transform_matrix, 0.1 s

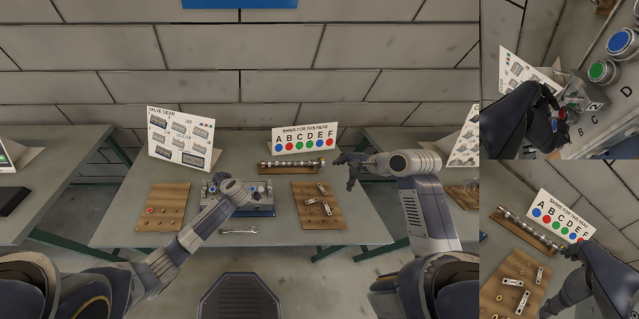R 467 -391 247, 0 0 -100, 100 0 0, 96, tips 15 -12 123, 21 106 124, 4 106 125, -13 107 122, -28 104 102. L 484 91 114, 4 48 -88, -100 1 -4, 9, tips 18 -29 107, 18 -62 108, 7 -44 68, -10 -42 60, -21 -40 54. Base. Head 0 49. Camera 111 -2 742, 66 0 -75, 0 -100 0
right matrix: -0.001 1.000 0.004 0.467 1.000 0.001 0.001 -0.391 0.001 0.004 -1.000 0.247; gripper: 0.096; thumb: 0.015 -0.012 0.123; index: 0.021 0.106 0.124; middle: 0.004 0.106 0.125; ring: -0.013 0.107 0.122; little: -0.028 0.104 0.102
left matrix: 0.013 -0.999 0.043 0.484 -0.878 0.009 0.479 0.091 -0.479 -0.044 -0.877 0.114; gripper: 0.009; thumb: 0.018 -0.029 0.107; index: 0.018 -0.062 0.108; middle: 0.007 -0.044 0.068; ring: -0.010 -0.042 0.060; little: -0.021 -0.040 0.054
base: 0.000 0.000 0.000
head: 0.001 0.851

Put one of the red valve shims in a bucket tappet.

right matrix: -0.001 1.000 0.004 0.467 1.000 0.001 0.000 -0.391 0.000 0.004 -1.000 0.247
left matrix: 0.013 -0.999 0.042 0.484 -0.878 0.009 0.479 0.091 -0.479 -0.043 -0.877 0.114; gripper: 0.007; thumb: 0.017 -0.030 0.106; index: 0.019 -0.058 0.107
